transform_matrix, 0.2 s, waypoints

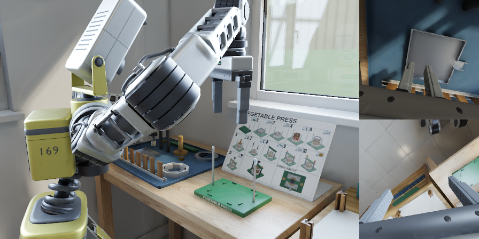R 330 -301 404, 0 0 -100, 0 100 0, 110. L 271 629 89, 0 -1 -100, 39 -92 0, 21. Base. Camera 42 -881 535, 28 93 -22, 96 -29 -2
right matrix: -1.000 0.000 0.000 0.330 0.000 1.000 0.000 -0.301 0.000 0.000 -1.000 0.404; gripper: 0.110
left matrix: 0.923 0.385 -0.002 0.271 0.385 -0.923 -0.005 0.629 -0.003 0.004 -1.000 0.089; gripper: 0.021
base: 0.000 0.000 0.000

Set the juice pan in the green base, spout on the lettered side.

left matrix: 0.916 0.401 0.001 0.258 0.401 -0.916 0.003 0.651 0.002 -0.003 -1.000 0.071
